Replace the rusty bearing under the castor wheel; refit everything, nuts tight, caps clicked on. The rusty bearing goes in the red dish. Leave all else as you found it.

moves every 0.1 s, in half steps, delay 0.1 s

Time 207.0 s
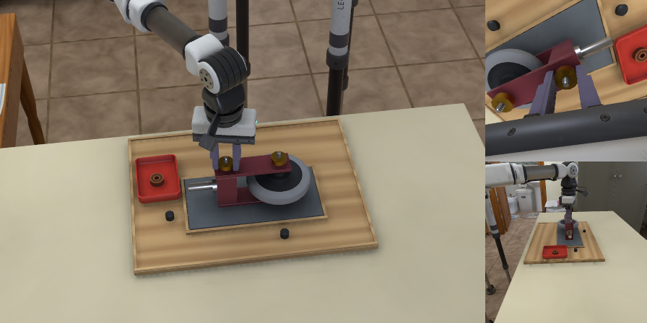C547 R489778509500600501402500519027e439724585

R498500500500624500500
R498500500500626500500
R498500500500626500500
R498500500500624500500
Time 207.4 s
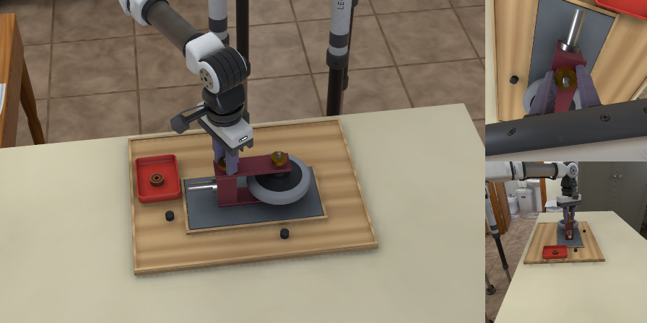C547 R489778509500600501450500587027e440719585

R498500500498624500500e505478505
R498500500498624500500
R498500500498618500510
R498500500498578500500
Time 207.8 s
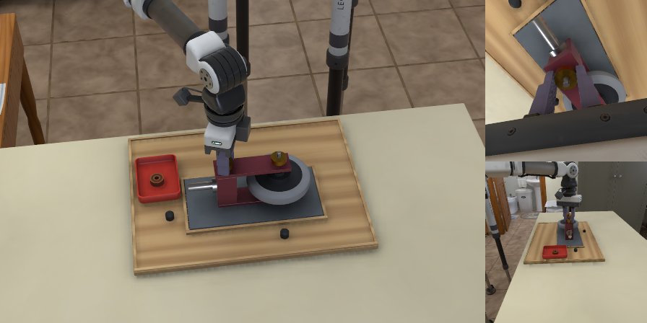C547 R489778509500600501533499594027e442714586

hold
hold
hold
hold
R496500501500500500500
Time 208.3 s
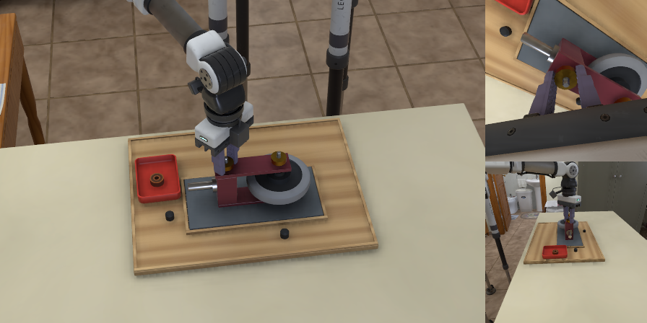C547 R489778509500600501563499578027e443711586

hold
R500500500498492500500
R502500500498452500500
R502500500500408500500
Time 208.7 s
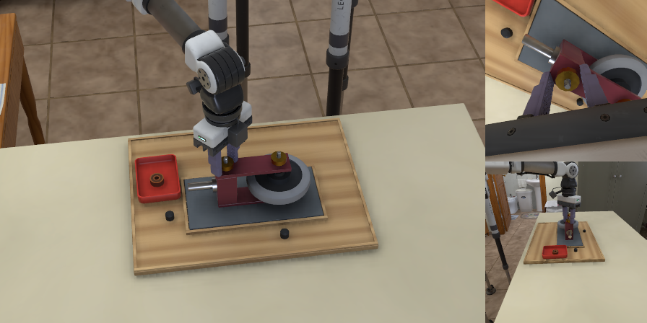C547 R488779509500600500562499578037e442711587

R500500500500380500500
R500502500500376500500
R500500500500376500500
R502500500500376502500
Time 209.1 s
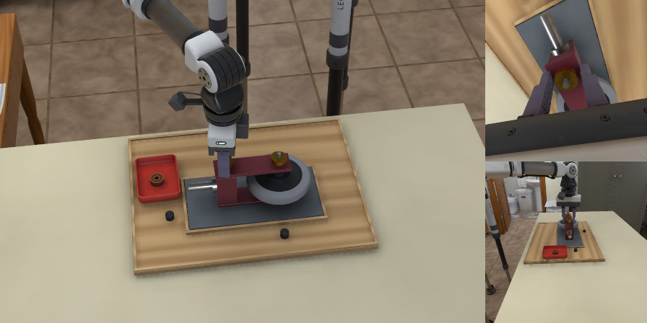C547 R488778509501600500495500600037e441716586

R502500500500376502500e495528495
R502500500500376500500
R500500500500376500500
R500500500500376500500
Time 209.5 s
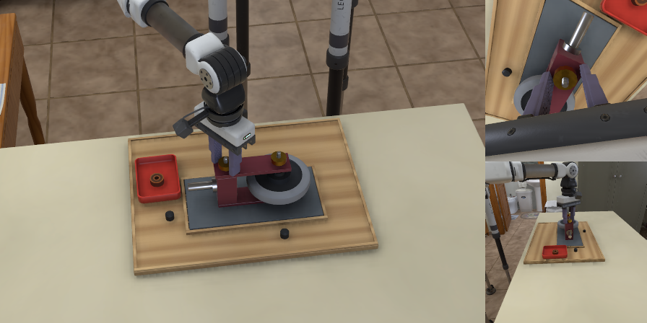C547 R489778509501600500422500562037e440721585

R500500500500374502500
R500500500500374500500
R500500500500376500500
R500500500500376500500
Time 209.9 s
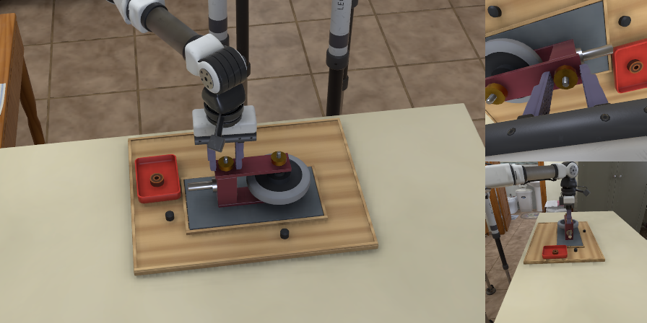C547 R489778509500600500402500481037e439725585

R502500500500376500500
R500500500500376502500
R500500500500376502500e499520496
R500500500500376500500
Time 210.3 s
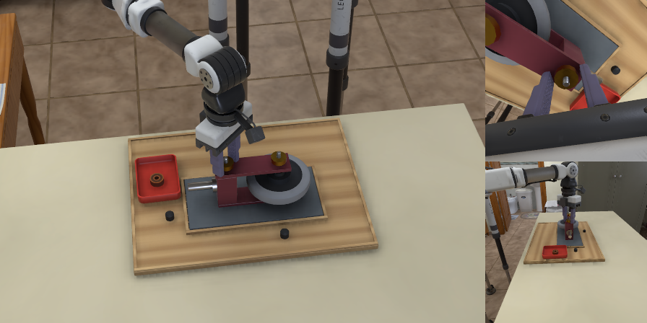C547 R489778509500600500450500413037e439728584

R500502500500376500500
R500500500500376500500
R500500500500376500500
R500500500500384502463
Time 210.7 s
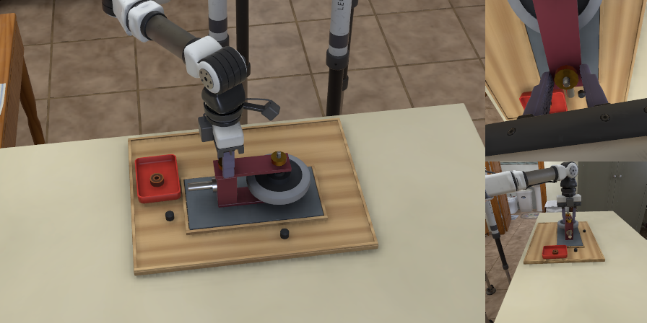C547 R489779509501600500533500406037e438732584

R500500500500422502500
R500500500
hold
hold
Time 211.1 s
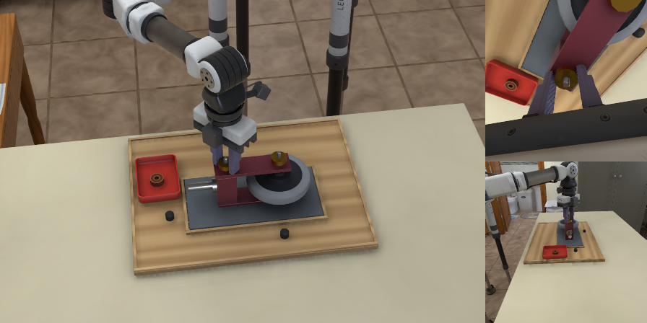C547 R489778509500600500578500437027e439733583

hold
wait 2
R500502500500546500500
R500502500500594500500
R500502500500622498500
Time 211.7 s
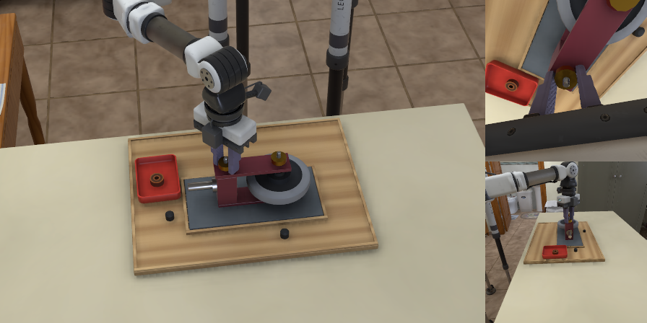C547 R489778509500600500572500430027e439733583

R498500500500622498500e499496502
R498500500500622498500
R498500500500624498500
R498500500500624498500
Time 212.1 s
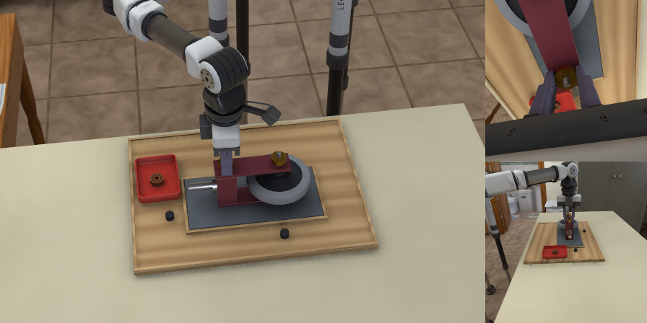C547 R489778509500600500496500400027e439731584

R498500500500624498500
R498500500500622500500
R498500500500624500500
R498500500500624500500
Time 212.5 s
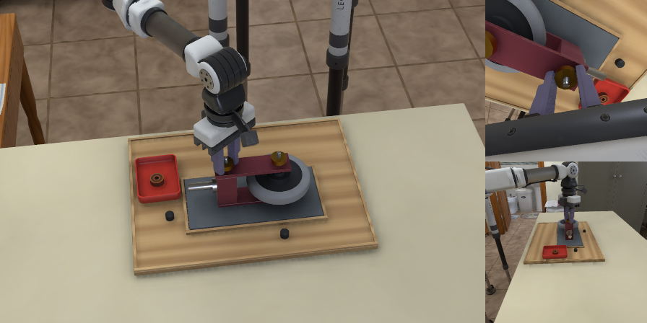C547 R489778509500600501422501437027e439728584

R498500500500624500500
R498500500498622500500
R498500500498622500500
R498500500500624500500
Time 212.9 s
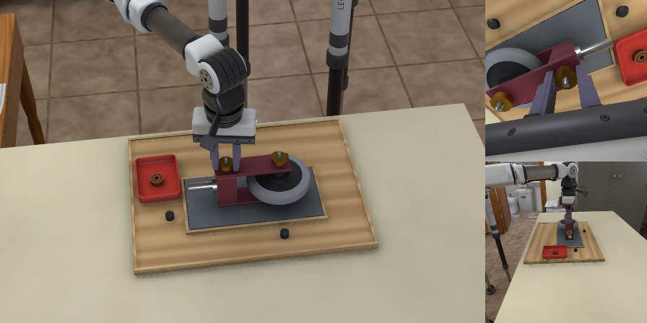C547 R489778509500600501401500516027e439724585

R498500500500622500500
R498500500500610500500e501484506
R498500500500598500500
R498500500500584500500
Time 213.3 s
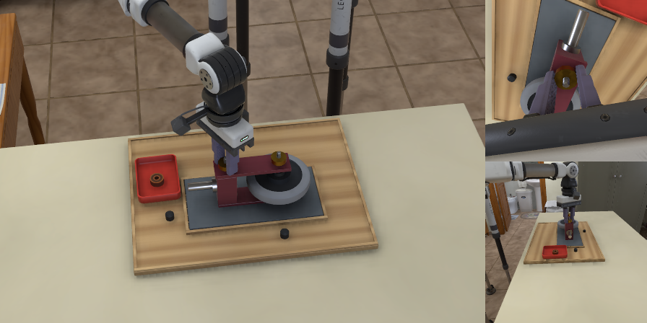C547 R489779509500600501444500583027e440720585

R498500500500570500500
R499500502500544500500
R500500502
R500500502500506500500
